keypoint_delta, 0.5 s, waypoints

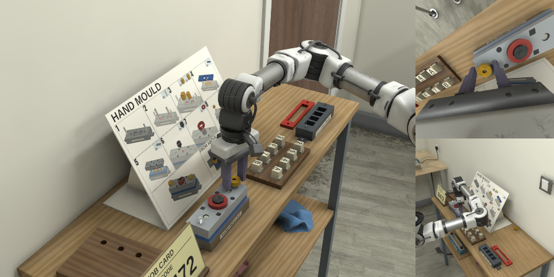R 57 814 1067, 0 100 0, -73 0 -68, 39. Camera 894, 0 55 84, 100 1 0

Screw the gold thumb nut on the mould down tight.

R500500500444500518555500483
